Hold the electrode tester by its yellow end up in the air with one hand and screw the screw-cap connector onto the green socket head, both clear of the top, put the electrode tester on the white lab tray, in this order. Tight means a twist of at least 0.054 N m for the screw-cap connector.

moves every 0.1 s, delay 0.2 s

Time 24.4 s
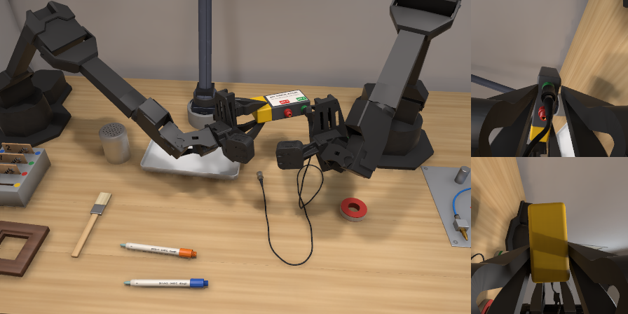C542 R520629429584503555495401513032 L540623422476517596524596489026

L500495500515488434500
L500495500515488434500
L500495500516488434500
L500495500516487434500
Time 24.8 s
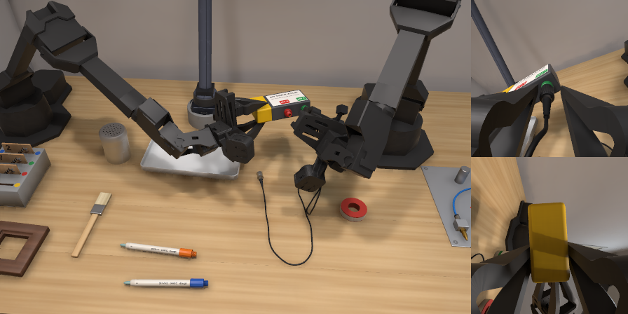C542 R520629429584503555495401513032 L540623422476517596591537516026

L500495500516487433500
L499495500516487433500
L499495501516487433500
L499495500516487434500
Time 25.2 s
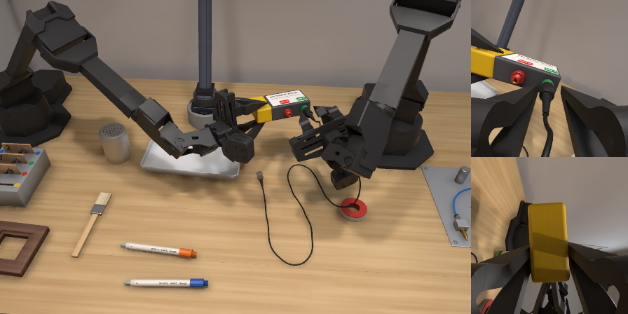C542 R520629429584503555495401513032 L540623422476517596584455529026

L500496500516487434500
L500496500516488434500
L500496500516487433500
L501496500516487433500
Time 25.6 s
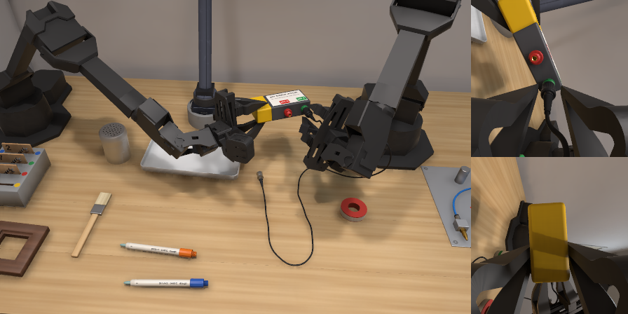C542 R520628429584503555495401513032 L540623422476517596519404521026

L500496500516487433500
L500496500512490445500
L500496500507494467500
L500496500502497487500
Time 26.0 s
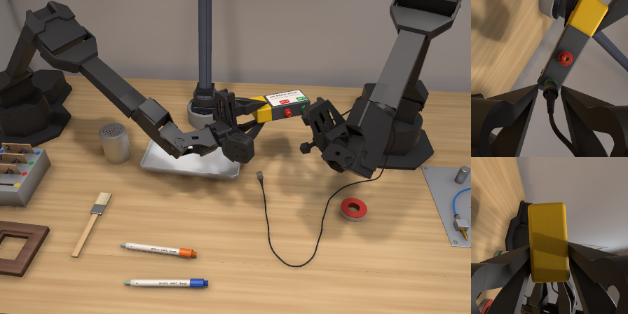C542 R520628429584503555495401513032 L540623422476516596449414502026

hold
hold
hold
hold
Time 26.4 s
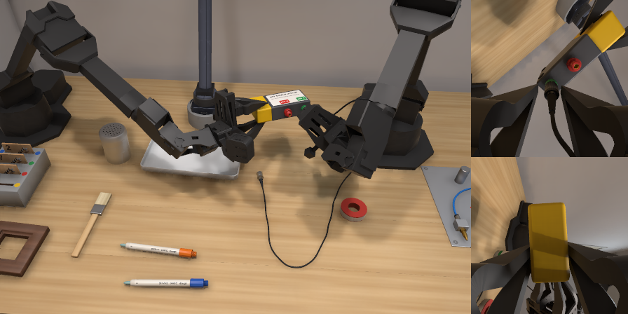C542 R520628429584503555495401514032 L540623422476516596433426496026

hold
hold
hold
hold
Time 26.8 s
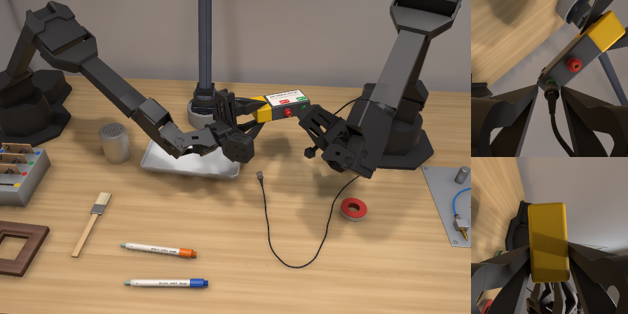C542 R520628429584503555495401514032 L540623422476516596433426496026

L499496499499500501486
L498496497
L497496497500501501500
L499497497499501504500
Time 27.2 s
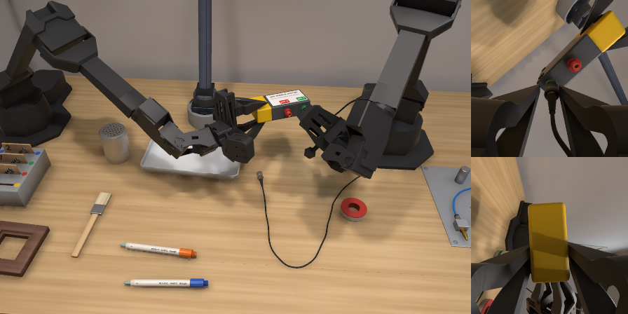C542 R520628429584503555495401513032 L540623422476516596434425496018

L499497498494505523494
L499497498488508546500
L499497499484511564500
L498496499483512569500
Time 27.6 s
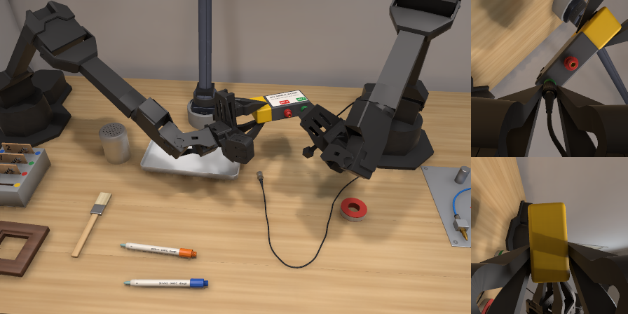C542 R520628429584503554495401513032 L540623421476516596452413503015

L498496499483512570500
L498496499483512570500
L498496499483512569500
L498496499483512569500
